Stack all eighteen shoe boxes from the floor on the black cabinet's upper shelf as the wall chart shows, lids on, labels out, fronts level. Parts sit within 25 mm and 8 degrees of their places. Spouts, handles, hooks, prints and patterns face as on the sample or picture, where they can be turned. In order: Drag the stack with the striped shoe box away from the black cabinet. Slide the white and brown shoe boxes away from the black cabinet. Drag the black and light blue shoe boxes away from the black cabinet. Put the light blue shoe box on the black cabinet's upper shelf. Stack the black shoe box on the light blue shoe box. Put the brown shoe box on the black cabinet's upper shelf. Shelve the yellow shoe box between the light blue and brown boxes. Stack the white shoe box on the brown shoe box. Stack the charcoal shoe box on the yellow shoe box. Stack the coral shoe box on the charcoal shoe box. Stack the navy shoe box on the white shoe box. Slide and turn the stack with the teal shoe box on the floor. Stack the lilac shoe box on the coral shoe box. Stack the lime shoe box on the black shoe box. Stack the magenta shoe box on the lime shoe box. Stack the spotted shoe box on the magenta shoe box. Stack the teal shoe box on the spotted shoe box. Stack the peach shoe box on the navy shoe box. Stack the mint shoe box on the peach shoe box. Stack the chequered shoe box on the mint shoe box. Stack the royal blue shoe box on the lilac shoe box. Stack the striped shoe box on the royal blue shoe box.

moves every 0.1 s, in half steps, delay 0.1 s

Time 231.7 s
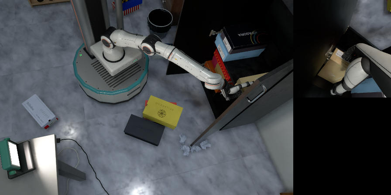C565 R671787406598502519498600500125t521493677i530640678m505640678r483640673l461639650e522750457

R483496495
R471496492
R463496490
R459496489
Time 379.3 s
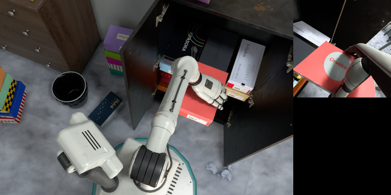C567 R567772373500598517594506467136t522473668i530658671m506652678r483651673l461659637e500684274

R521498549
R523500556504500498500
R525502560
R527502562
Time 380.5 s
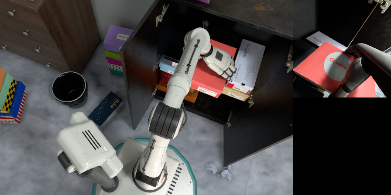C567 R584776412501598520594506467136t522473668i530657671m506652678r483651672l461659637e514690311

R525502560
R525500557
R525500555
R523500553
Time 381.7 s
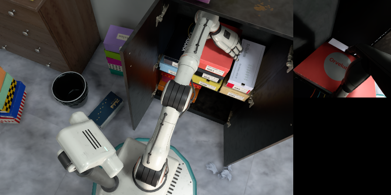C567 R597780443501598521594506467136t522473668i530657672m506652678r483651672l461659637e525709339

hold
Ri499485505m502487501
hold
hold
hold
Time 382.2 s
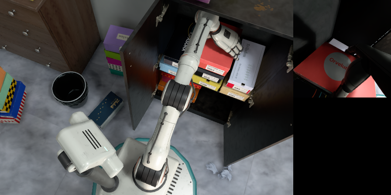C567 R597780443501598521594506467136t522473668i530657672m506652678r483651672l461659637e525710340

R500494497
R501494496
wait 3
R498498499
R498502499
R500506497
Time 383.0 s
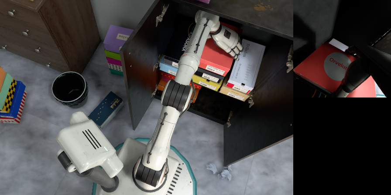C567 R597780443501598521594506467136t522473668i530657672m506652678r483651672l461659637e525710339

R500506497
R500506497
R500508497
R500508497
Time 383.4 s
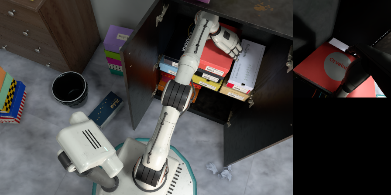C567 R597782443502598521594506467136t522473668i530657671m506652678r483651672l461659637e525710339

R498512499499500502500
R500494497
R500492497500500503500
hold
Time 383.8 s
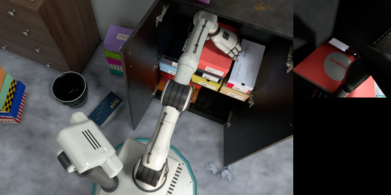C567 R597783443503598520594504467136t522473668i530657671m507652678r483651672l461659637e525710340

hold
hold
hold
R498498499t503507503i500492503m501493501r500495502
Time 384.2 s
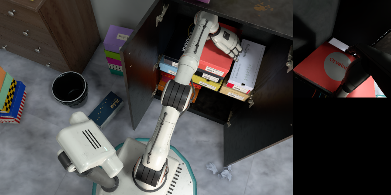C567 R597782443502598521594505467136t522473668i530657671m507652678r483651672l461659637e525710339

Rt500501500i500499500m500499500r500499500
Rt499500500i500501500m500501500r500501499l500501499
Rt497499499i500501499m500501499r500501499l500502498
Rt505498499i500501499m500501499r500502499l500503498
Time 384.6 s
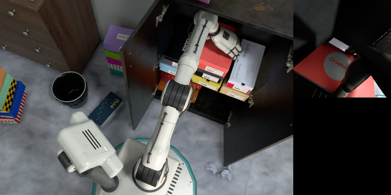C567 R597783443502598521594505467136t524471668i530660670m506654677r483653671l461660636e525710339

Rt505497498i500501498m500502498r500502499l500503497
Rt503492496i500508494m500511492r500510493l499507494
Rt493489493i500510492m500510490r500511492l498508492
R501500498t492492494i500507495m499511490r500508493l499505495
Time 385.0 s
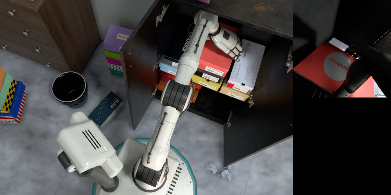C567 R597782443502598521594505467136t528464664i530665666m506661671r483659667l460667630e525710340

Rt495499498m499507494r500509493l500500499
R500496497t499504502l501500500
R500492497l500501500
R500484497
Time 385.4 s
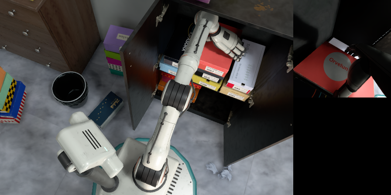C567 R597782443502598521594505467136t521461662i530669663m505670663r483670659l460666631e525710340

R500474497t500501500
R497464495
R496458489
R491456479
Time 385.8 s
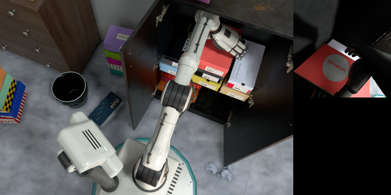C567 R596777442502598521594505467136t520463663i530669663m505670663r483671658l460667630e525709339

R487458468
R482470456
R477480444499500502500
R473488433
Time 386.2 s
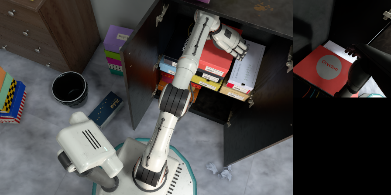C567 R593769435502598521594505467136t520464663i530669663m505670663r483671658l460667630e522703332

R471494426
R466498419
R464498415
R462498411
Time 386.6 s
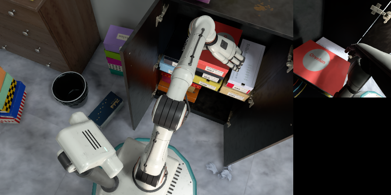C567 R586768418502598522594506467136t520463663i530669663m505670663r483671658l460667630e516693317

R462498405
R464498407
R464498412
R470500427
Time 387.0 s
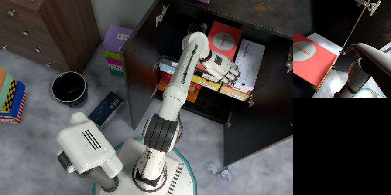C567 R578768399502598522594506467136t520464663i530669663m505670663r483671658l460667630e509686298

R478500445
R487500466
R494500485
hold
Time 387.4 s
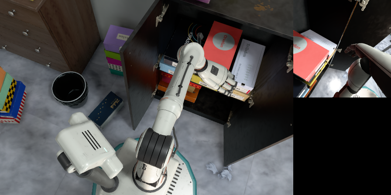C567 R574768388502598522594506467136t520463663i530669663m505670663r483671658l460667630e505684286

hold
hold
hold
hold
R500498500
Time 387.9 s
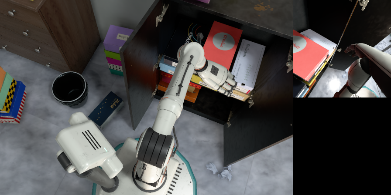C567 R574769388501598521594506467136t520463663i530669663m505670663r483671658l460667630e505684286

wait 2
R485502490500504500500t501502501i500498502m500498502r499498502l500501500
R467508477500506500500t501507504i500493506m500492506r499493506l500495505
R447512463500510500500t501512507i500488509m500488509r500488509l500491508
R436514452500514500500t501510507i500487509m500488509r500488509l500489509
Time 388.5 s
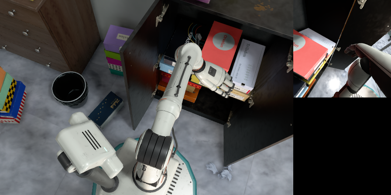C567 R570769386502598520593506465136t521466664i530667665m505667666r482668661l460666631e504684284

R428516440500518500500i500488508m500488508r500488507l500489508
R425520431499518502500t500501501i500494503m500494503r500494503l500491507
R430520431500518503500t500497498m500499500r500496502l500495504
R439518436500516503500t500507500i500493502m500495501l500497502
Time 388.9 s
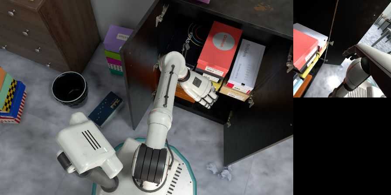C567 R555773374505598521588505454136t521476671i530652675m506653676r482653671l460652643e501684273

R454512449497512503500t500505503i500499501m500498501
R470508461497508503500t500503502
R484506479497504503500t500501501
Rt500502500i500498500m500499500
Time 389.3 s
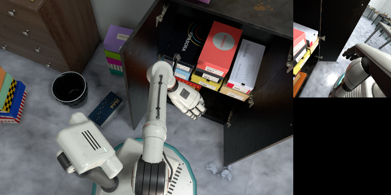C567 R545776362507598521583505445136t521480673i530650676m506650677r482652672l461646647e501685264

Rt500512503i499493502m500497501
Rt500501502i500501500m500501500
Rt500504501i500499501m500499500 B499500501
Rt500496500i500504499m500502500 B492498507
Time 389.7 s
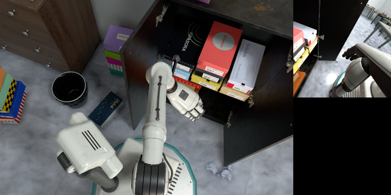C567 R544776362507598520583506445136t521486675i530647677m506649677r482652672l461646647e501685264

B479495519
B465491533
B454488543
B447486549
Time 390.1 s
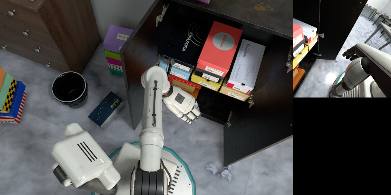C567 R538777356505598520586506449136t521482675i530651676m506651677r482652672l461645647e500685256

B445486551
B447486551
B452487546
B463490535
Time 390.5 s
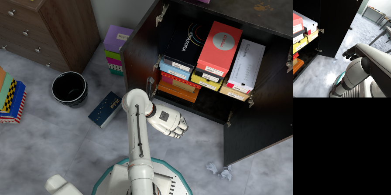C567 R520776337502598521593506463136t521482675i530651676m506651677r482652672l461646647e498685233

B477494523
B491499511
B500507508
B504519515
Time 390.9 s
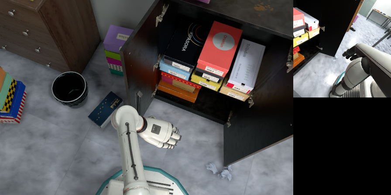C567 R512776327501598521595506470136t521482675i530651676m506651677r482652672l461646647e498685221

B506532528
B507543538
B508552546
B509558551
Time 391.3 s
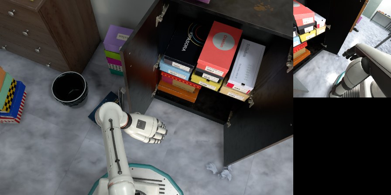C567 R492776333498598521597506478136t521483675i530651676m506651677r482652672l461646647e486685225

B509561555
B509561556
B509559554
B508553548
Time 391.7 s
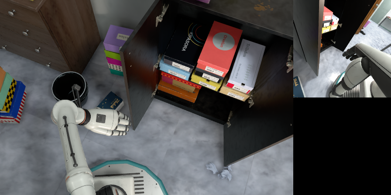C567 R449776338495598520600506494136t521483675i530651676m506651677r482652672l461646647e461685232

B507543540
B506532530
B504520518
hold
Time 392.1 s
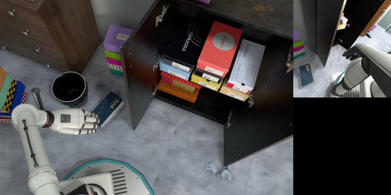C567 R416776338494598520600505506136t521483675i530651676m506651677r482652672l461645647e441685234

hold
hold
hold
hold
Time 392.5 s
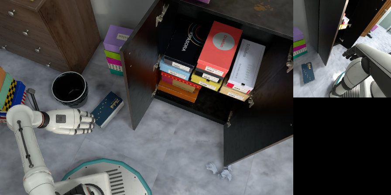C567 R414776337493598520600506507136t521483675i530651676m506651677r482652672l461646647e439685234

hold
hold
R500506500e500508500
R500518500e500518500
R502530500e500532500
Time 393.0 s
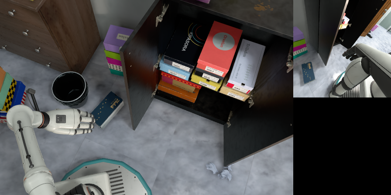C567 R413778337493598520600506507136t521483675i530651676m506651677r482652672l461646647e439686234

R502540500e500540500
R502550500e498542502
R500552500e498540502
R500546500e498540502
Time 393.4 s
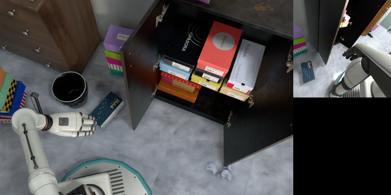C567 R414787337493598520600506507136t521483675i530651676m506651677r482652672l461646647e439694234

R500538500e500540500
R500536500e500542500
R500538500e500542500
R500540500e500542500
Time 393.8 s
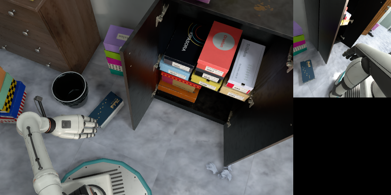C567 R413796337493598520600506507136t521483675i530651676m506651677r482652672l461646647e439702234

R502540500e500542500
R502540500e500542500
R500538500e500540500
R500540500e500540500
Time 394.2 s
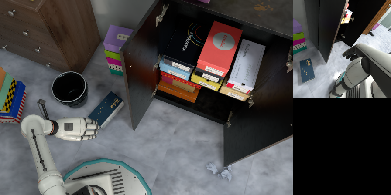C567 R413806337493598520600506507136t521483675i530651676m506651677r482652672l461646647e439712234

R500540500e500540500
R502540500e500542500
R502538500e500542500
R500534500e502542498
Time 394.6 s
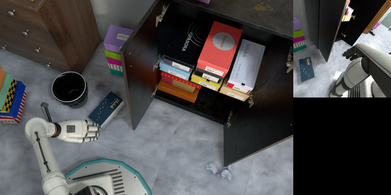C567 R413815337493598520600506507136t521483675i530651676m506651677r482652672l461646647e439720234

R500524500e502540498
R500514500e502524498
hold
hold
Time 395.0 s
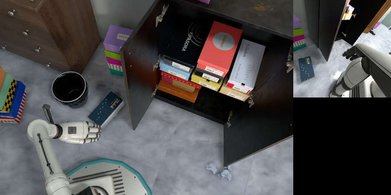C567 R413819337493598520600506507136t521483675i530651676m506651677r482652672l461646647e439728233

hold
R502500500
hold
R499510506502502500500
R498524517503504497500
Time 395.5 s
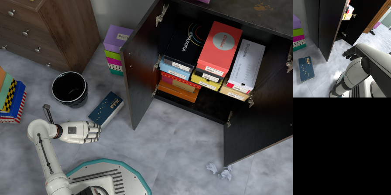C567 R413819337493598520600506507136t521483675i530651676m506651677r482652672l461646647e439728233

R496544529505508497500
R497560542509510496500
R496576550511512494500
R495586554513514493500
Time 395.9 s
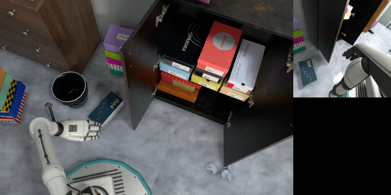C567 R413830345497597525600502501136t521483675i530651676m506651677r482652672l461645647e434727242

R493588555513514493500
R495588554512514491500
R495588552512514491500
R496586550512514491500
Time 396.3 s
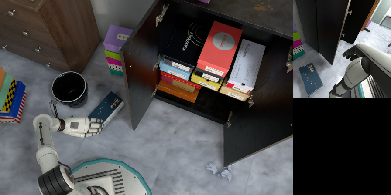C567 R412849357507594533599496490136t521483675i530651676m506651677r482652672l461645647e420728263

R496586550512514491500
R496584548512514491500
R496584548512514491500
R496584546512514491500
